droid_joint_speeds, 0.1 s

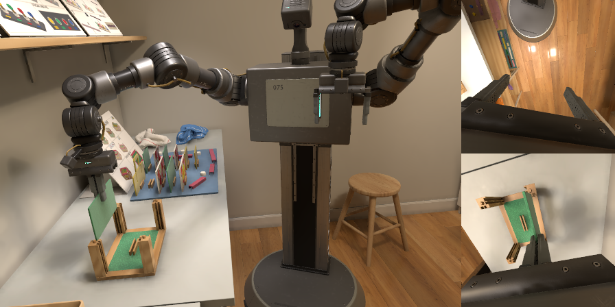R joints 114 6 131 56 67 43 6, 641 -444 193, 0 1 -100, 38 -92 -1, 3. L joints 141 26 -99 129 -69 44 -162, 356 151 339, 0 0 -100, 0 100 0, 110. Torso joints 665. Base. Camera 1258 178 576, -88 -34 -34, -33 94 -8

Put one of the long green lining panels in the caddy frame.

[-0.15, -0.02, -0.03, 0.03, -0.08, -0.16, -0.06, 1.00, 0.00, 0.00, -0.01, -0.01, 0.00, 0.00, -0.01, 0.00, -0.001, 0.000, 0.000, 0.00]
